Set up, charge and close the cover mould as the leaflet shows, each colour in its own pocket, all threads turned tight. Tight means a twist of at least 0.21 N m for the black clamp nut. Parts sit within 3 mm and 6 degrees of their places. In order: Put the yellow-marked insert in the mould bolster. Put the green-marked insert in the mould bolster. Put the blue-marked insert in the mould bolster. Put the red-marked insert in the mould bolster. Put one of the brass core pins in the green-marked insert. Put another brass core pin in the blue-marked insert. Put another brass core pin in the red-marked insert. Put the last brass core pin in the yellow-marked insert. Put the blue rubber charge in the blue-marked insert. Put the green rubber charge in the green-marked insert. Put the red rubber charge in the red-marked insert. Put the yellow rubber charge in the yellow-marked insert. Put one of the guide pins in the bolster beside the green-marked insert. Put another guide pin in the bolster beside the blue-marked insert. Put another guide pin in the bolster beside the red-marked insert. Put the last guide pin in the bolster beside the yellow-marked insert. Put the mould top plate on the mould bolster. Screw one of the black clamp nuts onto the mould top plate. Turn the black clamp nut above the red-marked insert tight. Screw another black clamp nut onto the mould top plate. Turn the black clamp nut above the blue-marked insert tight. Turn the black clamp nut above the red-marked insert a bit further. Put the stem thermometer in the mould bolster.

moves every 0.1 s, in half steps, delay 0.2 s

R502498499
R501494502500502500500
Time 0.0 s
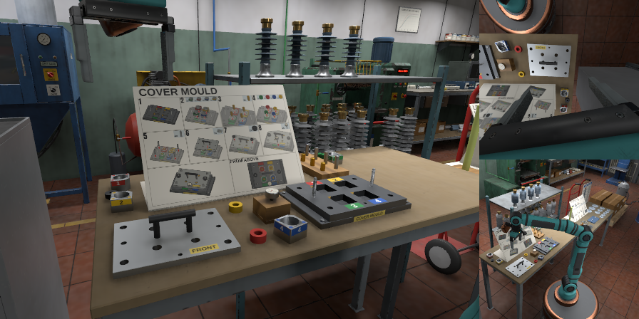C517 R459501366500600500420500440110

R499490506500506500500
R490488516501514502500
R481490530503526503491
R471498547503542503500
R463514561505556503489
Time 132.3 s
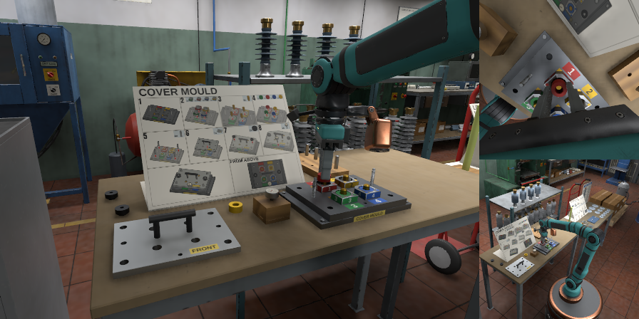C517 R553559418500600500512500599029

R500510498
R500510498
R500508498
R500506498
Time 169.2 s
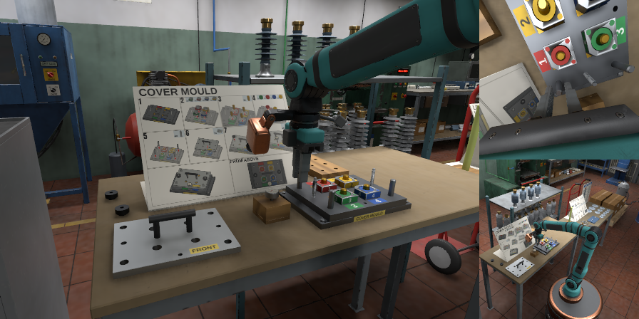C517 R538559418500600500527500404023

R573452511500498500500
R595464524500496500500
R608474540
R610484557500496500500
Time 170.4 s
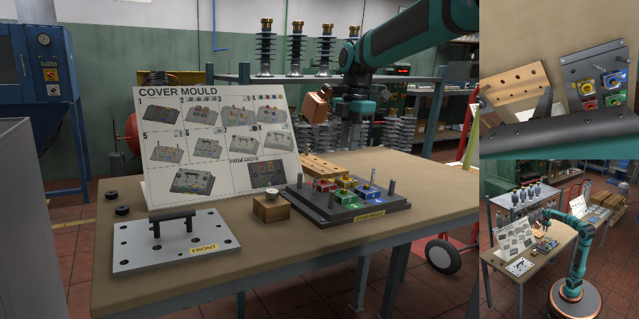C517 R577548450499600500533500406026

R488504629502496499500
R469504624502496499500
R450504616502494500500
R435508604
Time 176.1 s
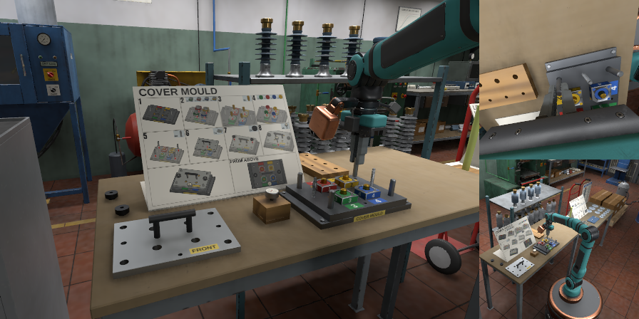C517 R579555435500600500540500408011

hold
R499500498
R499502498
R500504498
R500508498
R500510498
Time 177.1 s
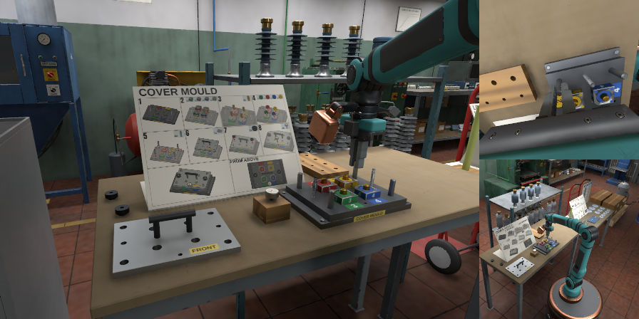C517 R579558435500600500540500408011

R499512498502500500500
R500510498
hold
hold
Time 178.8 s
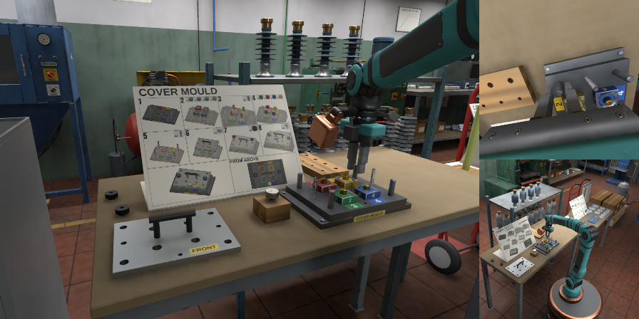C517 R579560435500600500540500408023

R457448472
R437450461500502500503
R416464447
R401478440500502500505
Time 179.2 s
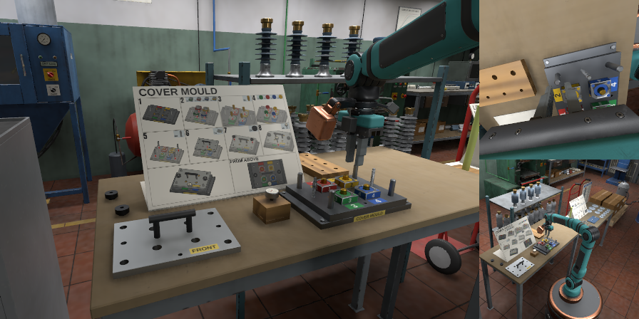C517 R574553433500600500540500408023

R392488434
R391492431500500500503
R389496431500500502500
R389496431500500502503
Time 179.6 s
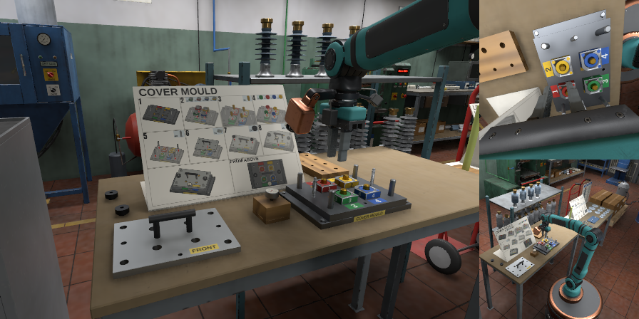C517 R557549422501600500538500408032

R389498431
R388498433500502502503
R388498433
R390498433
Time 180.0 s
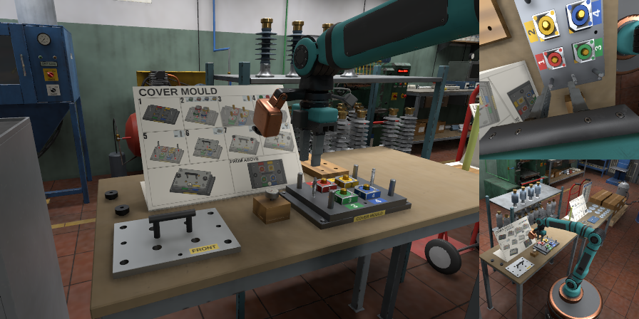C517 R537548411501600501538500408038

R391500431
R389502431
R388502433
R388502433500502502503
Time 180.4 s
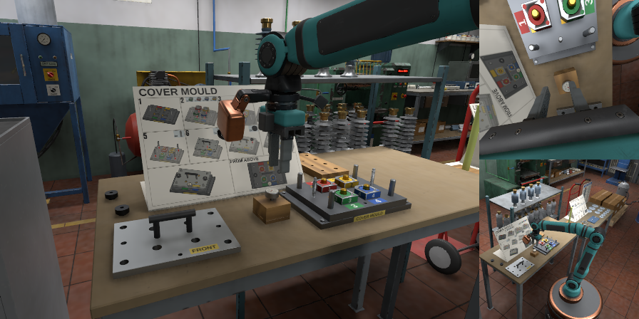C517 R518548399501600501537500407038

R388502433
R389504431
R388506433
R390508433
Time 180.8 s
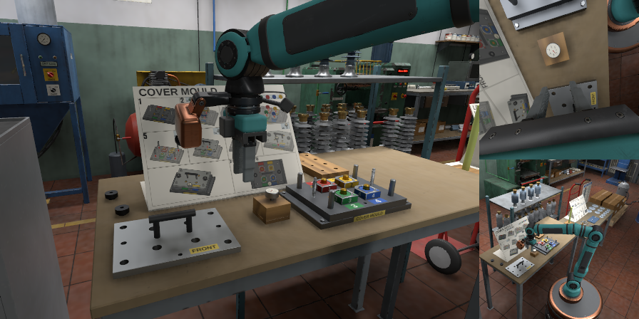C517 R498549387501600501537501407041

R398514437498502501500
R408522444
R428528456
R448530469
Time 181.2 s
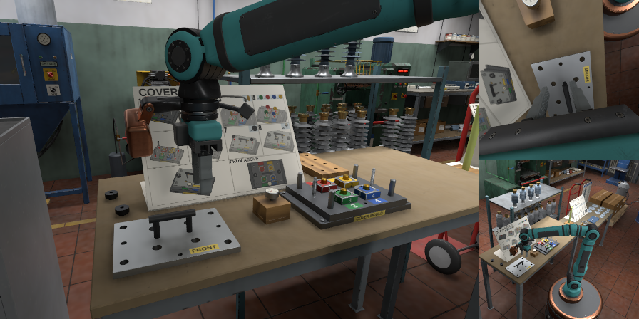C517 R479551376501600501536500407041

R472526481
R488520491
hold
hold
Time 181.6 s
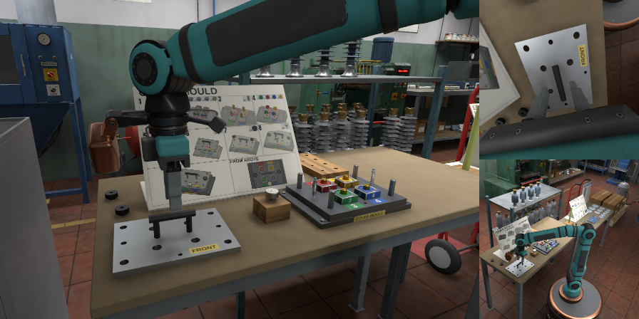C517 R471556371501600500536500407041

hold
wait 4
R504498501
hold
hold
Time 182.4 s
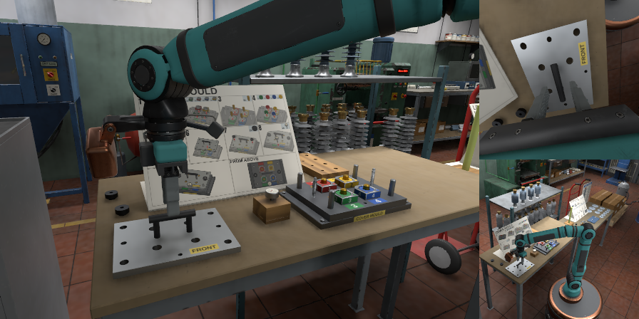C517 R470557371500600500536500407041

hold
R504506501
R504514501500498500500
R504526501
R502534500
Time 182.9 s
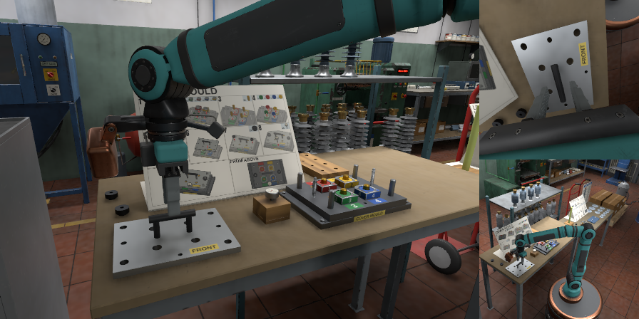C517 R471558371500600500536500407041

R502534500
R502528499
R502516499
hold
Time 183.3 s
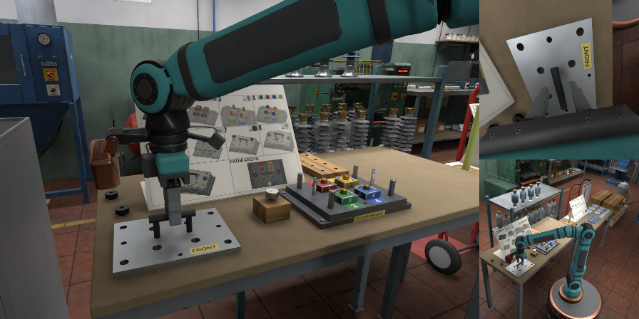C517 R471564371500600500536500407041

R502500500
R502498500500500502460
hold
hold
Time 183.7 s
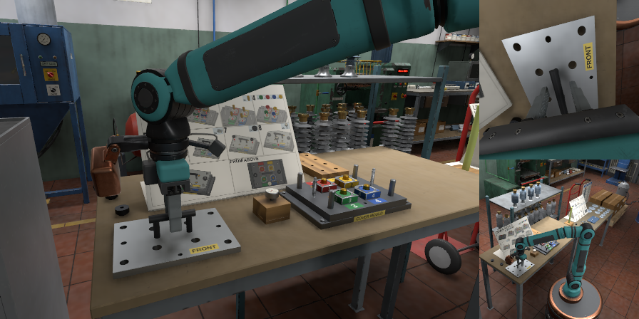C517 R471565371500600500536500407041

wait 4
R502490499
R504482501
R512462503
R522442509
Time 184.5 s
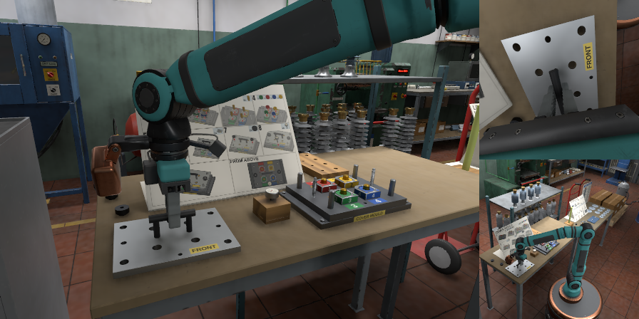C517 R471565371500600500536500407014

R545424519502500500500
R565414528
R588418537
R603430545500498500500
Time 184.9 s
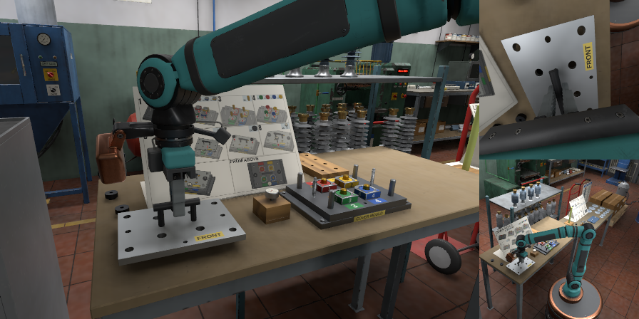C517 R476557373500600500537500407014

R612444549
R617454552
R619460553
R621466553
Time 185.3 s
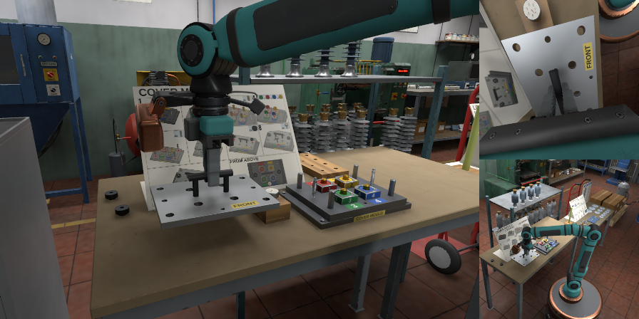C517 R493546381500600500538500407014

R621470553
R621474553500498500500
R623476553
R623478553
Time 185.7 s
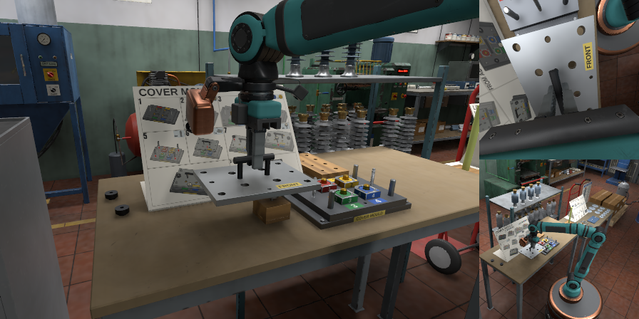C517 R514542391500600500538500407014

R623480553
R623482553502500499500
R623484553
R621488553
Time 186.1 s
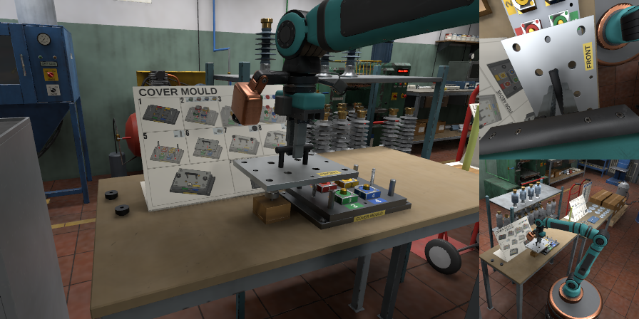C517 R535539400499600500539500408014

R612498549
R599508544500498500500
R575516532
R553520521
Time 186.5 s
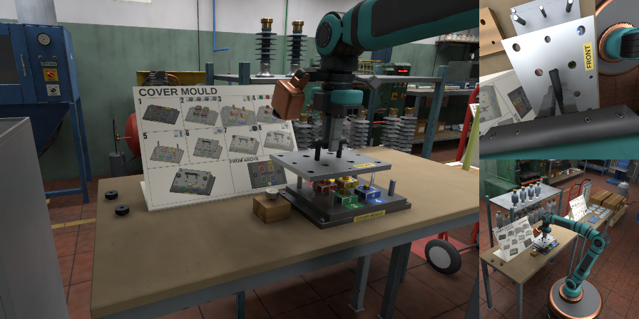C517 R556539409500600500539500408014

R530518511
R514512503
hold
hold
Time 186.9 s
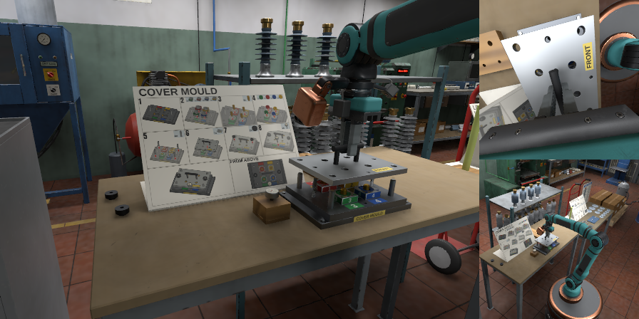C517 R565544413500600500540500408014

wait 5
R499492498
hold
hold
hold
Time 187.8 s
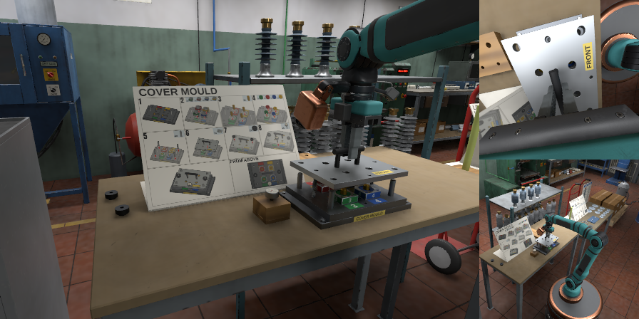C517 R564545413500600500540500408014

hold
R502494499
R502496499500502500500
R502500499
R500504498
R500504498
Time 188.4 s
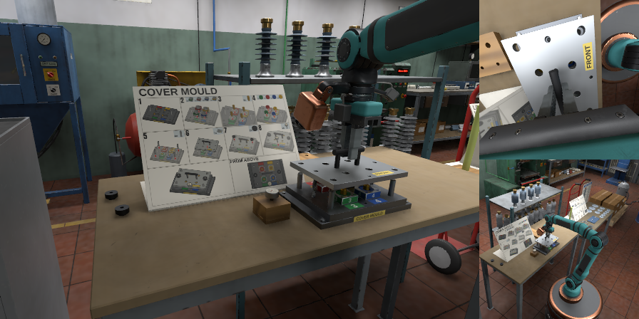C517 R565545413500600500539500408014

R500504498
R500504498
R500506498
R500506498
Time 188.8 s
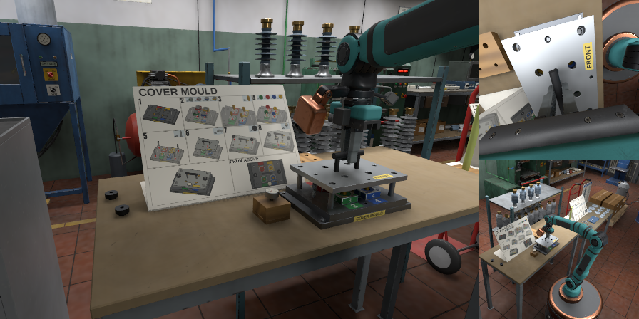C517 R565548414500600500539500408014

R500504498
R500504498
R500504498
R500506498
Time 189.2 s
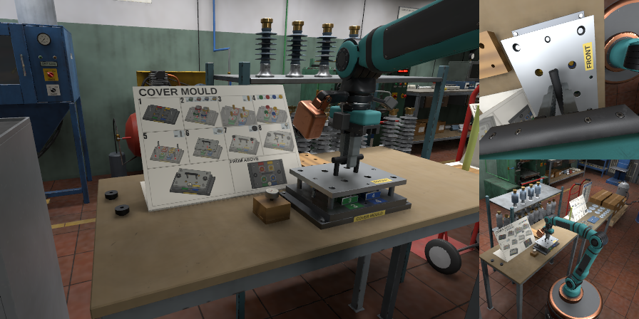C517 R565550414500600500539500408014

R500504498
R501504496
R500504498
R500506498
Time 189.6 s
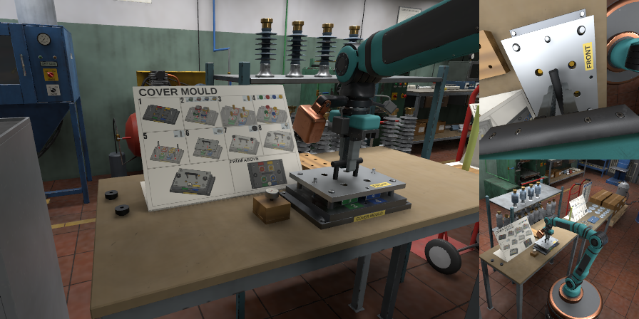C517 R565552414500600500539500408014

R500504498
R500500498
hold
hold
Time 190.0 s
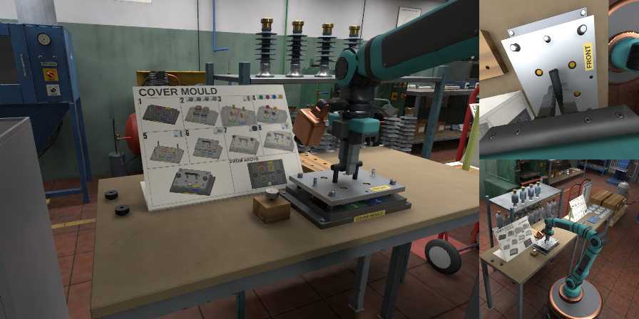C517 R565554413500600500539500408014

R500492498
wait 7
R500498498500500500518
hold
hold
hold
R500498498
R500488498
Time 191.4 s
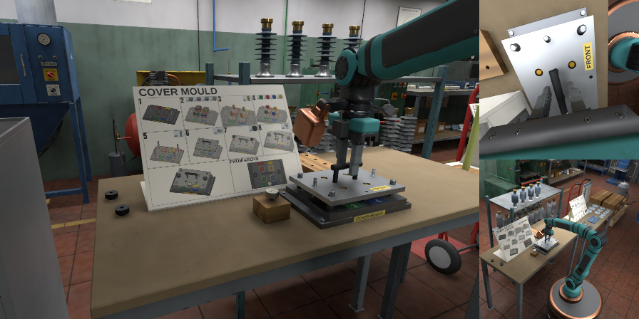C517 R565554413500600500539500408032

R499476498
R484456496
R467444492500498500500
R437440489500496500500
R411446485500494500503
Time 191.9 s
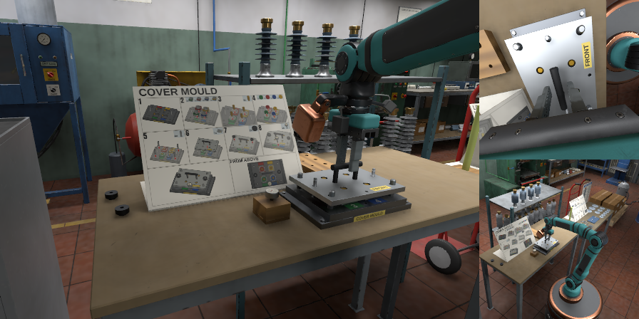C517 R563549413500600500539500408032

R387462484500492500500
R375476481500492500500
R367486479500492500500
R363492478500492502504
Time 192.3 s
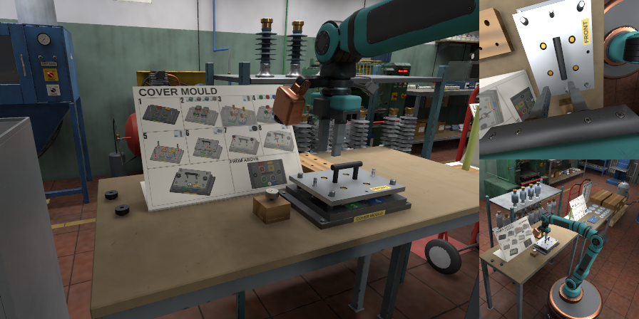C517 R547541411501600500542500409035

R363496478500492502500
R363500480500492502500
R363504480500492502500
R363506480500492502504
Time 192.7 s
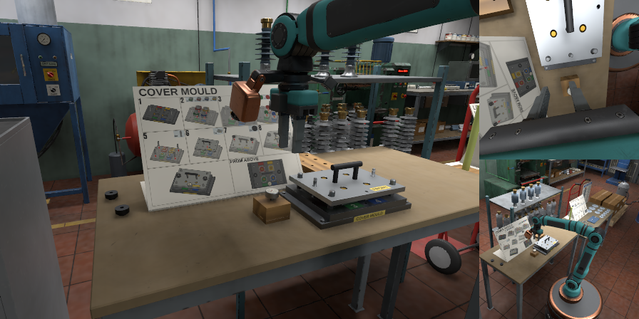C517 R523539408501600500547500412039

R363508478500492502500
R363510478500492502500
R363512480500492502500
R365514481500492502500
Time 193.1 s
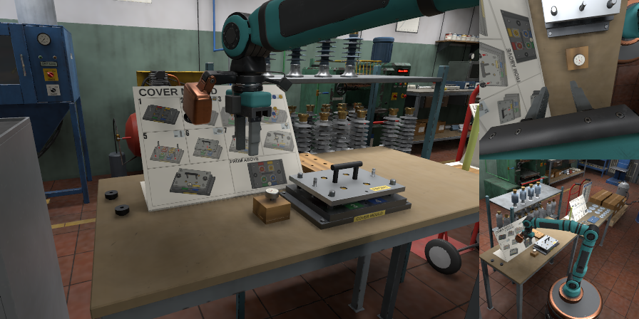C517 R499540404501600500551500414043

R365518481500492502500
R365522479500492502500
R367528479500492502500
R369532482500492502500
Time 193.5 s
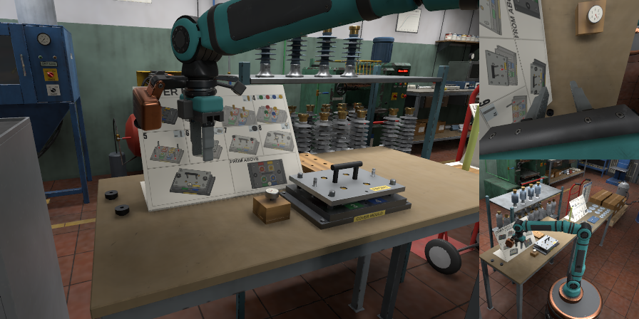C517 R478543402501600500554500416043

R373540483500492502500
R378550484500492502500
R396564486500494502500
R416574489500494502500
